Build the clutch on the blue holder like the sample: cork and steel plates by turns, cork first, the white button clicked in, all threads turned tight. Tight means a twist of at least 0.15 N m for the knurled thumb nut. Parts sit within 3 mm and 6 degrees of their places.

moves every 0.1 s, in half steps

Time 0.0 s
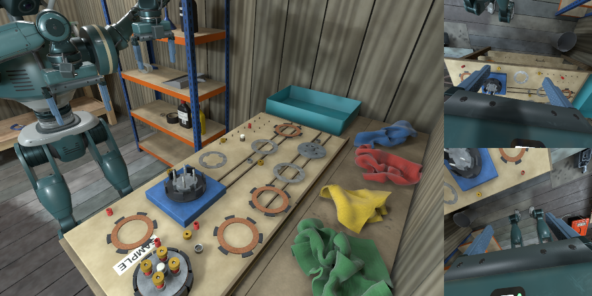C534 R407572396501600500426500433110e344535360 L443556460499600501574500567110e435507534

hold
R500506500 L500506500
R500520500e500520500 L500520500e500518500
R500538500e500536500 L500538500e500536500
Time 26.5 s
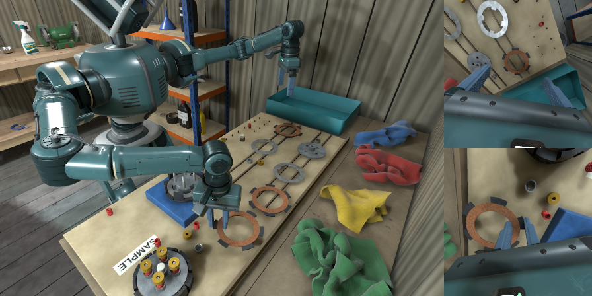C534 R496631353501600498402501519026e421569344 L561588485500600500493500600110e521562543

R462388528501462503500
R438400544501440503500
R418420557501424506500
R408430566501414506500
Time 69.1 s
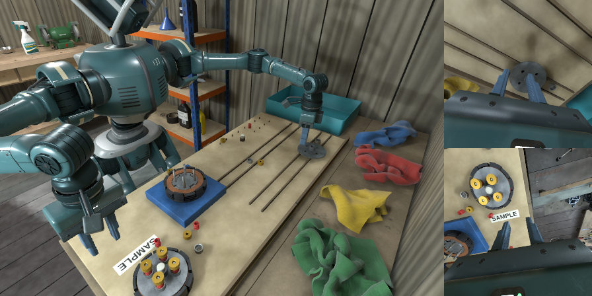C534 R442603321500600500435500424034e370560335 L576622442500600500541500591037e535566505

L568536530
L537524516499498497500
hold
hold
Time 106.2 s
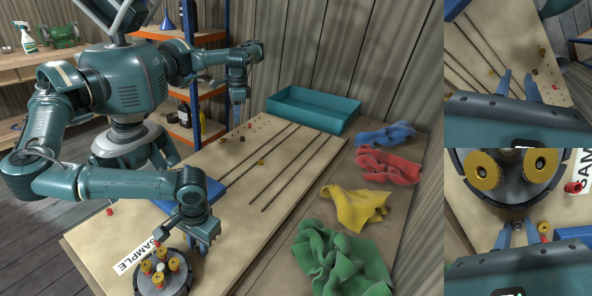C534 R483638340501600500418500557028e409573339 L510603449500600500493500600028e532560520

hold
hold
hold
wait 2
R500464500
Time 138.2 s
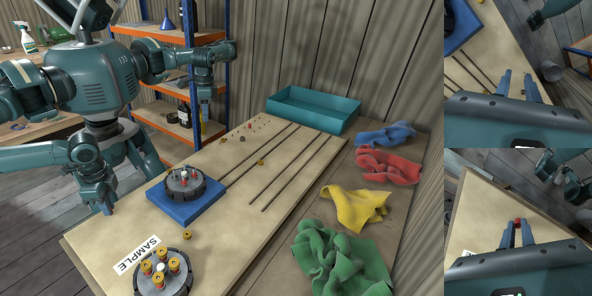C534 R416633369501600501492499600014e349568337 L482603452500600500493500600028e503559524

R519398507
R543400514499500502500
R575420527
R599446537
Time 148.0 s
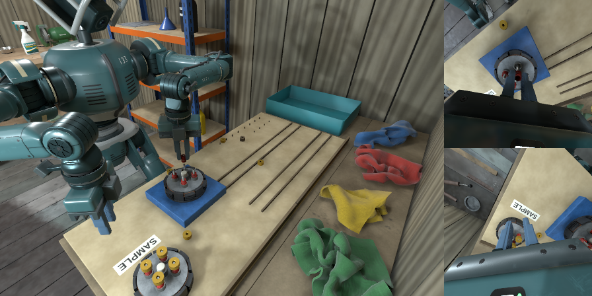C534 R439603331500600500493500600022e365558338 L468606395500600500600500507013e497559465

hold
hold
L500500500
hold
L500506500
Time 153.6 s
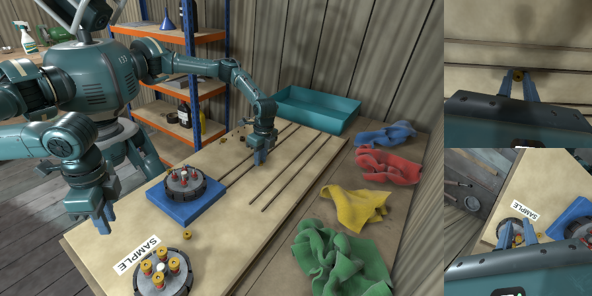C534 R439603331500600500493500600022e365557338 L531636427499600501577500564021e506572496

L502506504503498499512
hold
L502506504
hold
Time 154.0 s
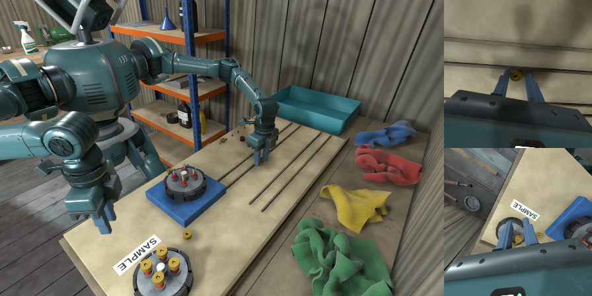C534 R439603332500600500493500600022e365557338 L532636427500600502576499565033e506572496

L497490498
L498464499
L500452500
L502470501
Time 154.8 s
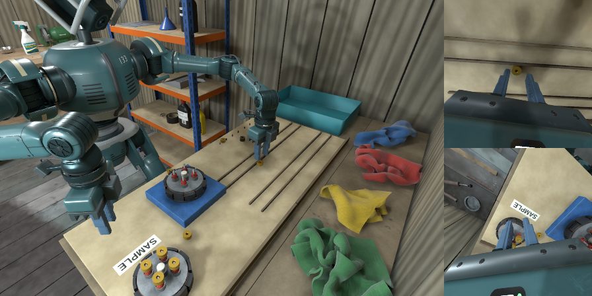C534 R439603331500600500493500600022e365557338 L532629427500600502576499565033e506569497

L498516496498454499500
L497520498500442500500
L497520498500446500500
L498522499500466500500
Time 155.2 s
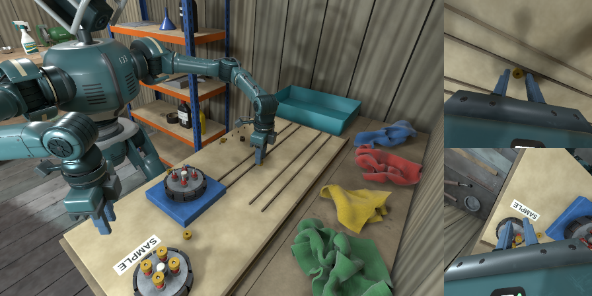C534 R439603331500600500493500600022e365557338 L532633427500600502549499587033e506571497

L500524500500486500500
L500520500e500498496
L500510500500500500466e500496500
hold
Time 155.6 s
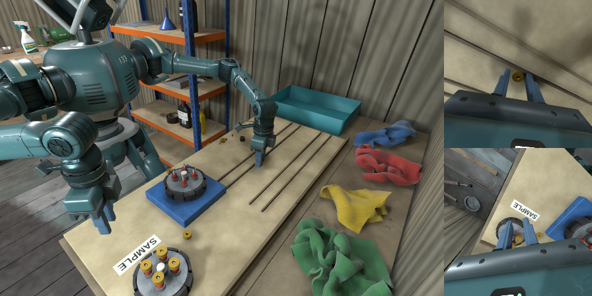C534 R439603331500600500493500600022e365557338 L532636427500600502543498590028e506572496

hold
L499506497
hold
hold
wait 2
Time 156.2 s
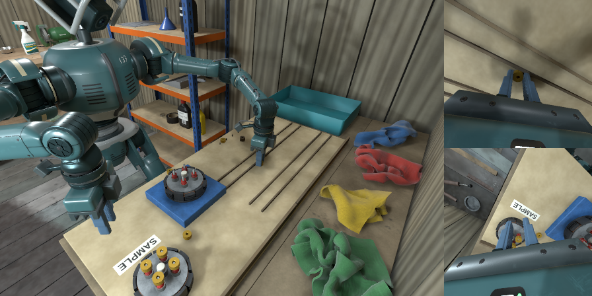C534 R439603331500600500493500600022e365557338 L532636427500600502543498590021e506572496

L500506500500500500513
hold
hold
hold
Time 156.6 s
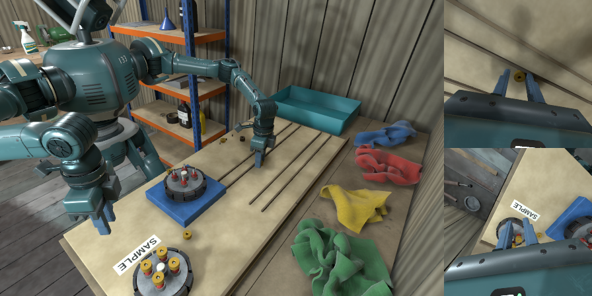C534 R439603331500600500493500600022e365557338 L531636426500600502543498590033e506572495

L503490507
L504462505
L502452501
L500470500
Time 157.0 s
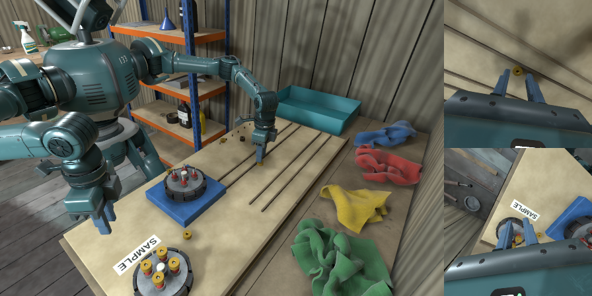C534 R439603331500600500493500600022e365557338 L532630427500600502543498590034e506570497

L500494500
hold
hold
L498506499500478500500
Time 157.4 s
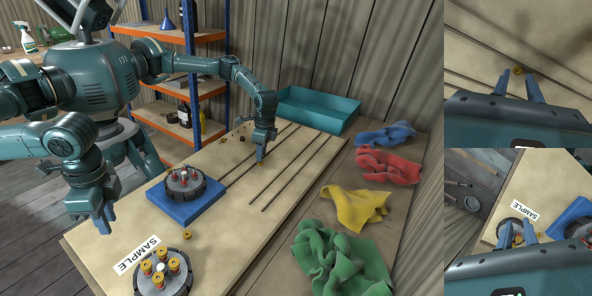C534 R439603331500600500493500600022e365557338 L532630427500600502542498591034e506569496

L498514499498454499500
L499520497498442499500
L501520498500446500500
L498522499500466500500
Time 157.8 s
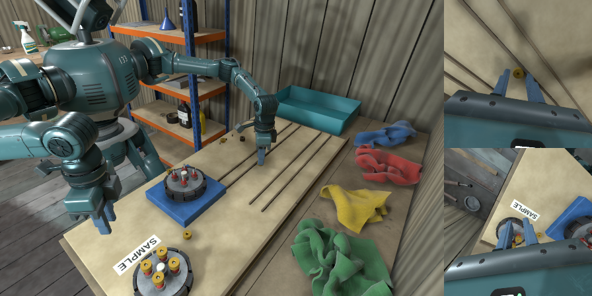C534 R439603331500600500493500600022e365557338 L532633426499600502506498600034e506572496

L500524500500486500500
L501520503
L500510500500500500466
L500504500
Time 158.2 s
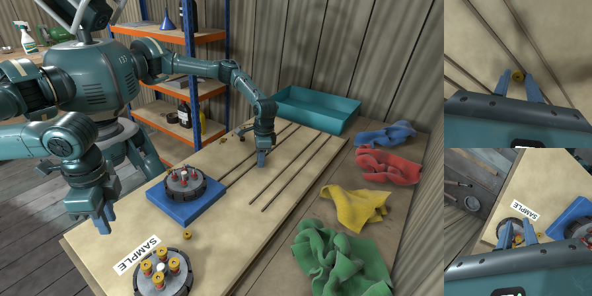C534 R439603331500600500493500600022e365557338 L532636427500600502503498600027e506573496

hold
hold
hold
hold
L501504498500500500512
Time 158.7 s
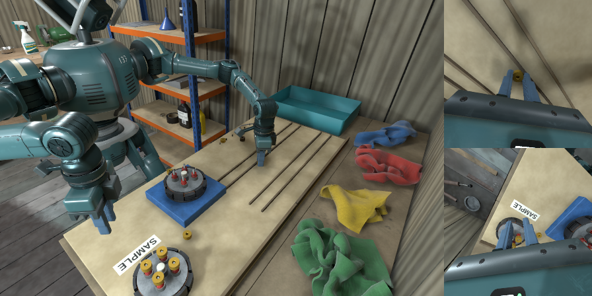C534 R439603331500600500493500600022e365557338 L532636427500600502503498600021e506573496

hold
L500504500
hold
L500490504e501490506
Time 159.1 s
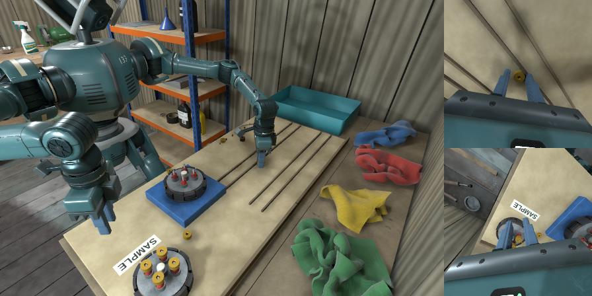C534 R439603331500600500493500600022e365557338 L532636426500600502503498600033e506573496

L501462503e502478508
L502452501e502476508
L500470500e502486501
hold
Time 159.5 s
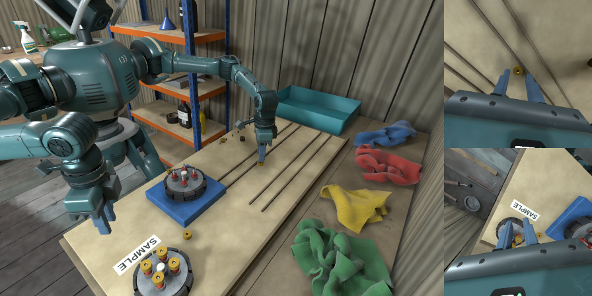C534 R439603331500600500493500600022e365557338 L532629427500600502503498600033e506570497

hold
hold
L500508500500478500500
L500516500498454499500
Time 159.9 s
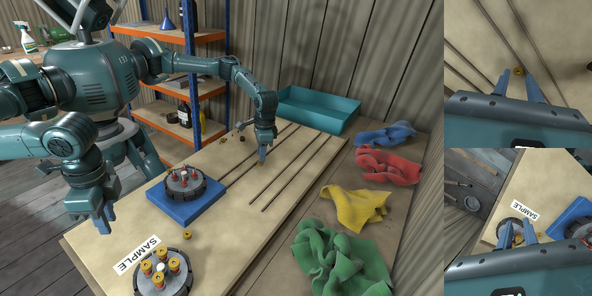C534 R439603331500600500493500600022e365557338 L532630427499600502493498600033e506570496

L500520500499442497500
L500520500501446498500
L498522499500464500500
L500524500
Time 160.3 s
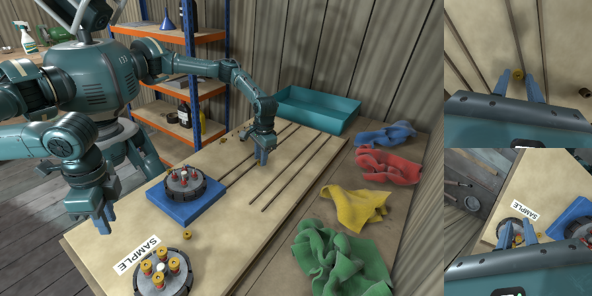C534 R439603331500600500493500600022e365557338 L531635426500600502462498593033e506572496

L501518503
L500510500500502500466
hold
hold
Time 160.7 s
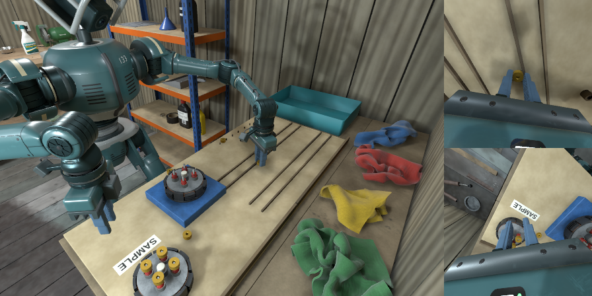C534 R439603332500600500493500600022e365557338 L532636427500600502462498593022e506573496

hold
hold
hold
L501506498500500500512
hold
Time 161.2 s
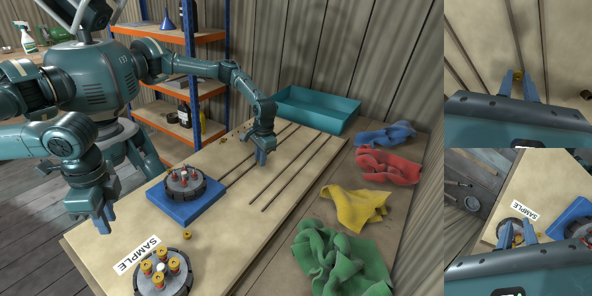C534 R439603331500600500493500600022e365557338 L532636426500600502462498593025e506573496

hold
hold
L500490504
L500464504e503478507
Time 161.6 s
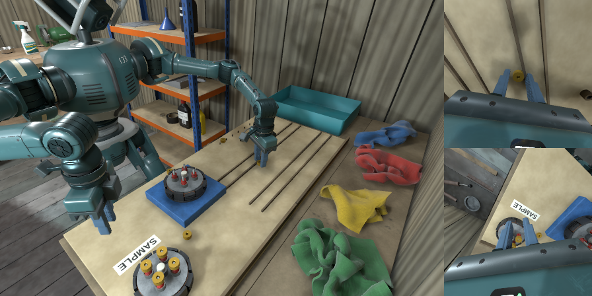C534 R439603331500600500493500600022e365557338 L532636426500600502462498593033e506573496

L500452500
L500468500
hold
hold
hold
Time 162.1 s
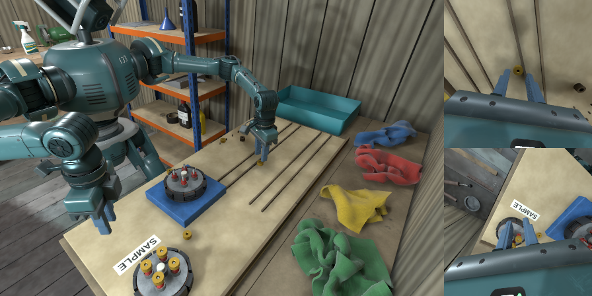C534 R439603331500600500493500600022e365557338 L532629427500600502462498593033e506570497

hold
hold
hold
L500502500
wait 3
L498508499500476500500
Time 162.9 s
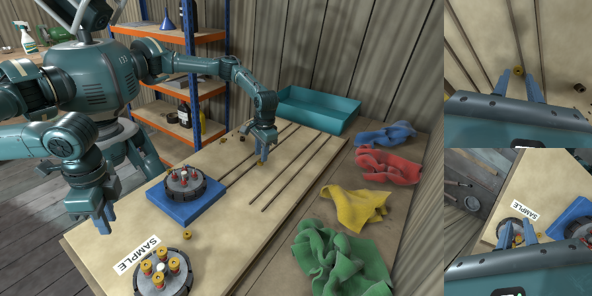C534 R439603331500600500493500600022e365557338 L532630427500600502462498593033e506570496

L498514499500454500500
L498518499498442499500
L500518500498446499500
L501522503500464500500
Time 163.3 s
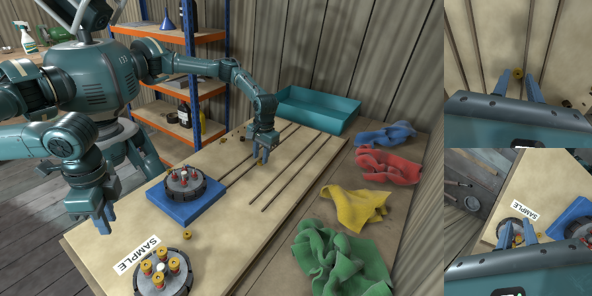C534 R439603331500600500493500600022e365557338 L531633426500600502432499574033e506572497

L499526502
L500520500
L500510500500500500466
hold
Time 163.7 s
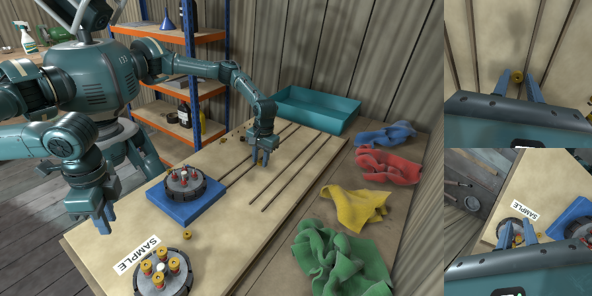C534 R439603331500600500493500600022e365557338 L531637427499600502428498569029e506574496

hold
hold
hold
hold
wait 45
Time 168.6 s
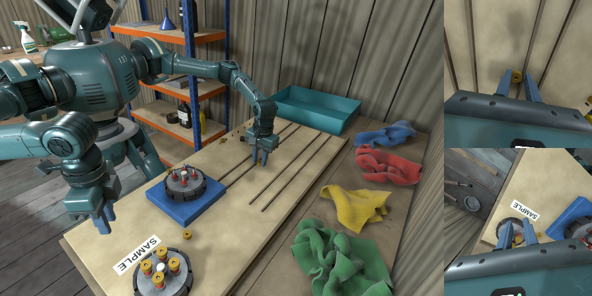C534 R439603331500600500493500600022e365557338 L531637427499600503426497568027e506574496

hold
hold
L504500498499504497510
L504500498499504497507
L501502498498504499500
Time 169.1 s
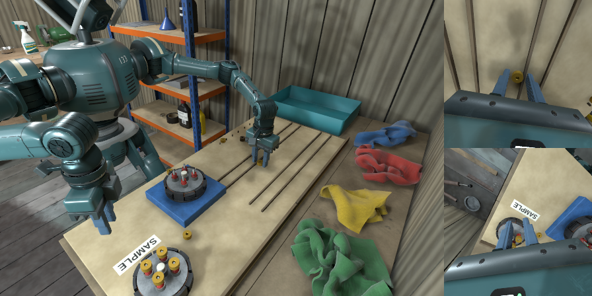C534 R439603331500600500493500600022e365557338 L531637427500600502427498569034e506574496

hold
L500492500
L500466500e503478502
L502450501
